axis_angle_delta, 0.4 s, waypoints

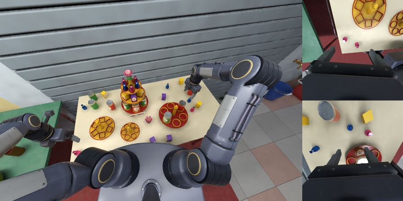R 534 -282 154, 0 0 -100, -91 -42 0, 74. L 175 440 222, 0 0 -100, 7 -100 0, 110. Base. Head 0 56. Camera 43 1 794, 56 0 -83, 0 -100 0

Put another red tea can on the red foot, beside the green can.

right position: 11.6 -7.9 -3.0; rotation: 0.00 -0.01 1.00 15.9
base: 0.0 0.0 0.0
head: -0.1 0.0
